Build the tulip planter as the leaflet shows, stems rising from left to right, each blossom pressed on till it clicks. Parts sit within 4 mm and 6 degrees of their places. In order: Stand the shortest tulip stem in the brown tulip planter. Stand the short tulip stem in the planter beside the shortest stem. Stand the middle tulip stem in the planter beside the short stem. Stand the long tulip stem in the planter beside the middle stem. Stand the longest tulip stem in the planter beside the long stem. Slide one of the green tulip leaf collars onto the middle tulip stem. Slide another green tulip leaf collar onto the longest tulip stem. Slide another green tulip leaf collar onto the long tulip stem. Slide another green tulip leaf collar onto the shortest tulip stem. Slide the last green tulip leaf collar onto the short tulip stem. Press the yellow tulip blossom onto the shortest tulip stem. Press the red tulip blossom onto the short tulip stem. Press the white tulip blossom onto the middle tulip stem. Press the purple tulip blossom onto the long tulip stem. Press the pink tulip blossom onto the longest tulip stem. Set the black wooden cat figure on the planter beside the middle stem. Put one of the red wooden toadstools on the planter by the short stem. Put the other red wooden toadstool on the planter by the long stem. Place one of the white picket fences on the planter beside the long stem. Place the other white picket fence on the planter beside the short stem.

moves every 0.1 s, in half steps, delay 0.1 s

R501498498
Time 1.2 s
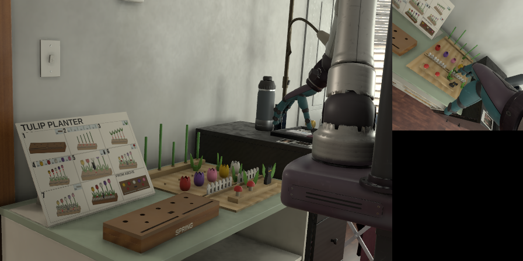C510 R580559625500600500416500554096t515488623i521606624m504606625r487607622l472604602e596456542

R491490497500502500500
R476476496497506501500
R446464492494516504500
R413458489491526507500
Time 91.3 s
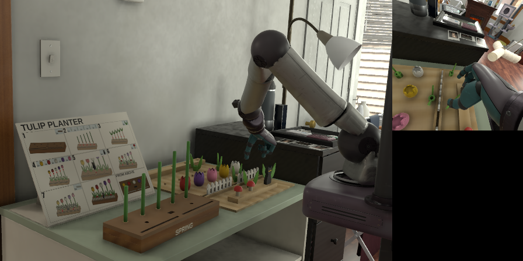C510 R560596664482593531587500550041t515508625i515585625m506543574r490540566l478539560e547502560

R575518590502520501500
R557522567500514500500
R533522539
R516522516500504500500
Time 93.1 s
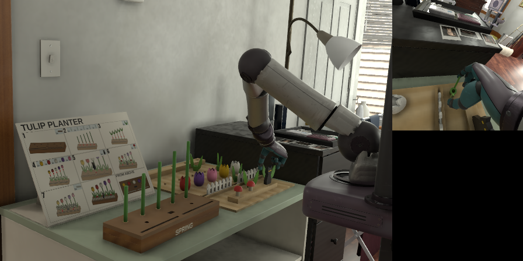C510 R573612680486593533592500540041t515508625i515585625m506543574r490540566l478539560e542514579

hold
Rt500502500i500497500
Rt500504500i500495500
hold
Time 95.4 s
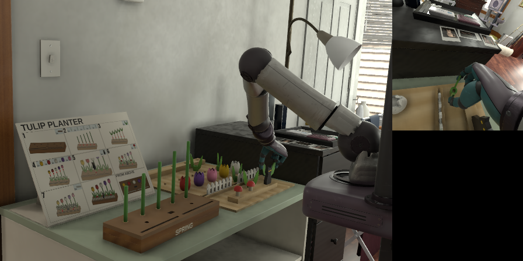C510 R573609680486593533592500540033t515513625i515577625m506545563r490543556l478541551e542512578

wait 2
R492482487
R480464472
R460444450
R444434430
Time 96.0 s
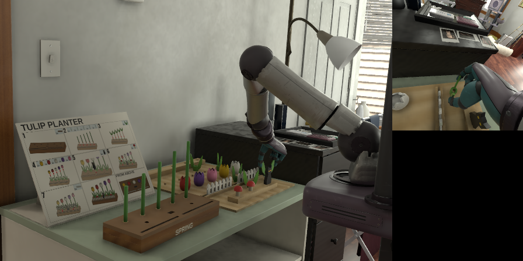C510 R569603675486593533592500540033t515513625i515577625m506545563r490543556l478541551e543509573

R430430414
R423432405500498500500
R419434404
R420438402e529474394
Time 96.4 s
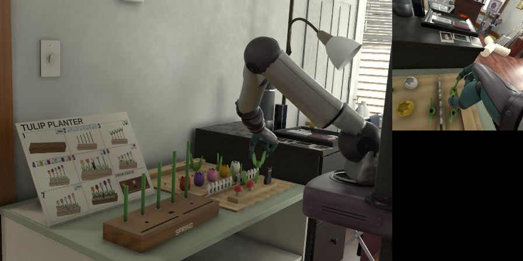C510 R557593661485593533592500540033t515513625i515577625m506545563r490543556l478541551e545504553

R418438401
R418438401500498500500
R417438403500496500500
R418440401
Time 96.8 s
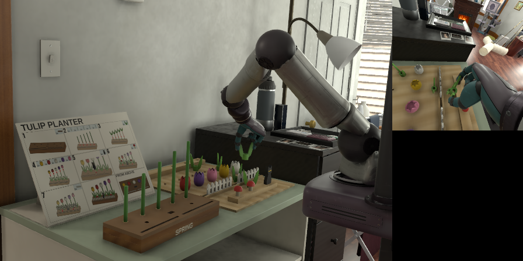C510 R543583645485593533591500541033t515513625i515577625m506545563r490543556l478541551e551500536

R418440401500494500500
R420440402500492500500
R419438404500490500500
R419438404498488499500
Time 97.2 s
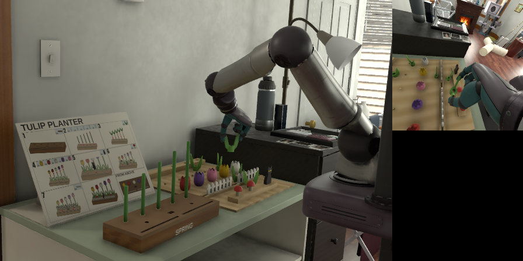C510 R527571626484593533589500546033t515513625i515577625m506545563r490543556l478541551e558499524

R419436404498486499500
R419436404498482499500
R422436403500478500500
R422438403499474502500
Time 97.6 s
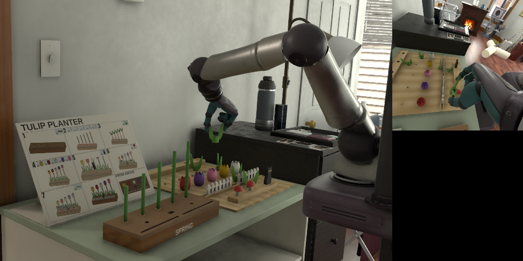C510 R513561609481593530584499555033t515513625i515577625m506545563r490543556l478541551e564497518

R421446398499472502500
R420454396500472500500
R421468392500472500500
R423482388500472500500
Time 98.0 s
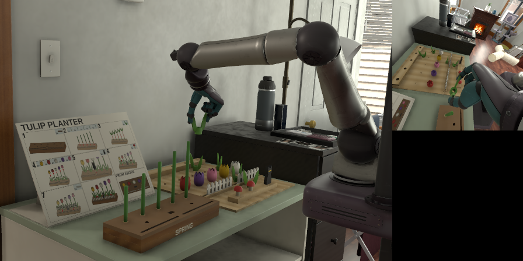C510 R499553591476593527574499568033t515513625i515577625m506545563r490543556l478541551e568497513

R426502385498472499500
R428520384500474500500
R432536385500476500500
R437544389499478502500
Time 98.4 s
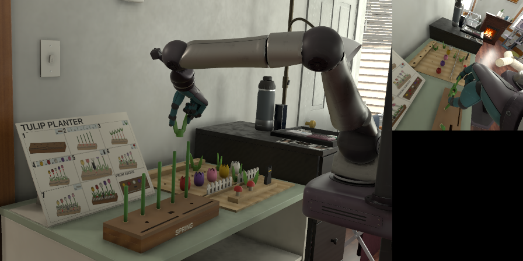C510 R488556574473593524564499577033t515513625i515577625m506545563r490543556l478541551e569501508

R447550403497482501500
R459550424497486501500
R476542453
R491532478500496500500
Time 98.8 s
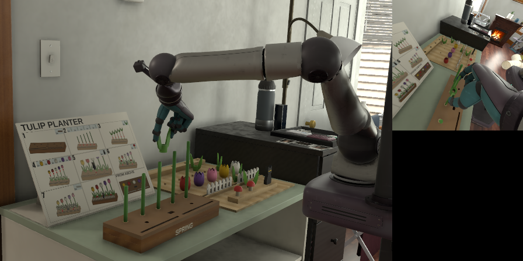C510 R479564559471593521557500582033t515513625i515577625m506545563r490543556l478541551e566506504

R500520494
R502512501
hold
hold
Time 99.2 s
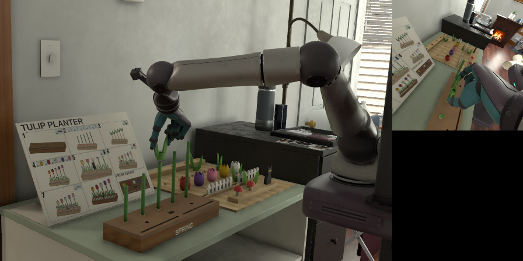C510 R479567559471593521556499583033t515513625i515577625m506545563r490543556l478541551e566508503

R504500501
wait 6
R504496501
hold
hold
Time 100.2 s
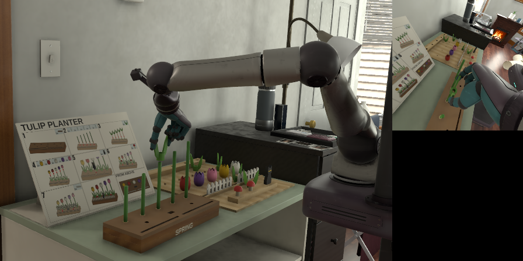C510 R479567559471593520556499583033t515513625i515577625m506545563r490543556l478541551e566508503

hold
R502500501
R501502503499498502500
R501504503
R503504503499498502500
R504504501
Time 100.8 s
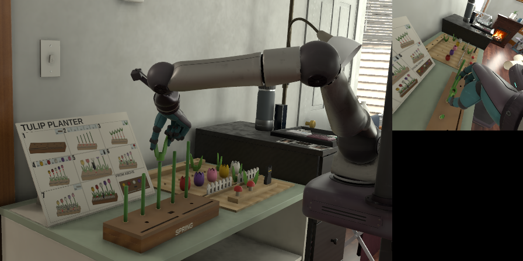C510 R479568559470593520556500583033t515513625i515577625m506545563r490543556l478541551e566507503

R504506501
R502510501
R502512501
R502514501
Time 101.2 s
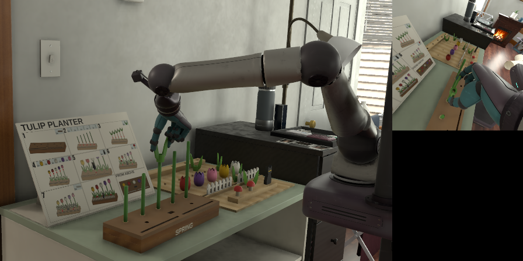C510 R479569559470593520555500583033t515513625i515577625m506545563r490543556l478541551e566508502

R504512501
hold
hold
hold
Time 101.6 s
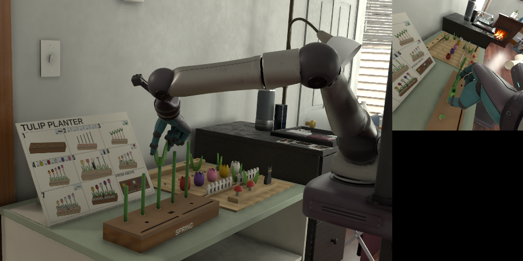C510 R479571559470593520555500583033t515513625i515577625m506545563r490543556l478541551e566508502

R502502501
R502516501
R502534501
R502556501
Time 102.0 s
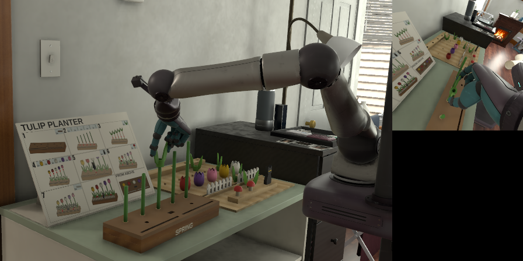C510 R479575559470593520555500583033t515513625i515577625m506545563r490543556l478541551e565509502

R502574501
R502584501
R502590501
R504588501
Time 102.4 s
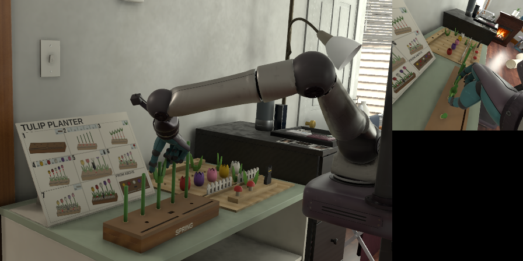C510 R479589559470593520556500583033t515513625i515577625m506545563r490543556l478541551e562515500

R504586501
R504572501
R502556501
R503534499
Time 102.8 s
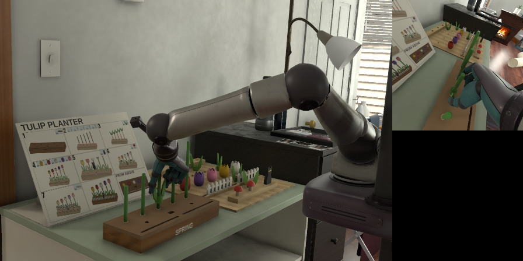C510 R479600559470593520556500583033t515513625i515577625m506545563r490543556l478541551e559521498

hold
hold
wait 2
Rt500507499i500494499
Rt500501500i500499500
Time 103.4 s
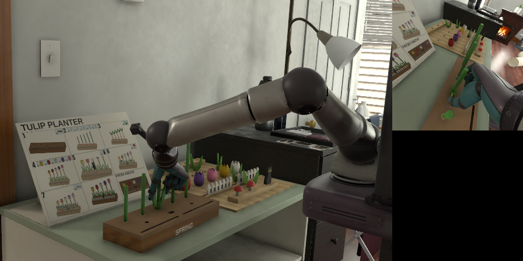C510 R479603559470593520555500583033t515513625i515577625m506545563r490543556l478541551e559522498

Rt500498500i500502500
Rt500496500i500504500
Rt500496500i500504500
Ri500504500m500500501
